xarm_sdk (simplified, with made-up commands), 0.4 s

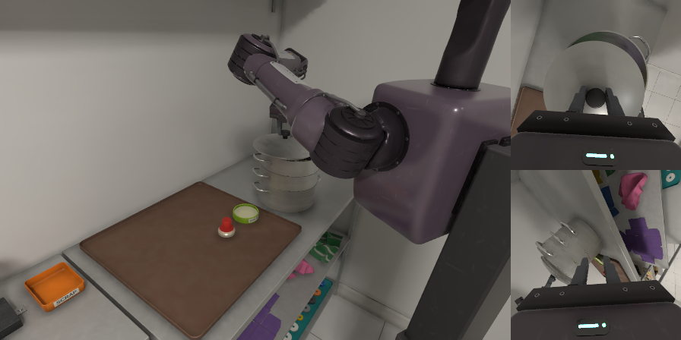R 359 -282 151, 62 58 -53, -71 12 -70, 28. L 614 -20 301, 23 -26 -94, -74 -67 0, 35. Base. Camera -277 583 676, 78 -42 -45, -45 -89 6
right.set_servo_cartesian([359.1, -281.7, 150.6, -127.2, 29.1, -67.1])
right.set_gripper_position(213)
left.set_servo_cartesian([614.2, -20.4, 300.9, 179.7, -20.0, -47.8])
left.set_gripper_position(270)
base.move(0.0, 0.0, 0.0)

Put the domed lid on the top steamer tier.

right.set_servo_cartesian([359.2, -282.3, 150.3, -127.2, 29.1, -67.1])
left.set_servo_cartesian([623.7, -51.7, 295.0, 181.6, -17.4, -48.4])
left.set_gripper_position(0)
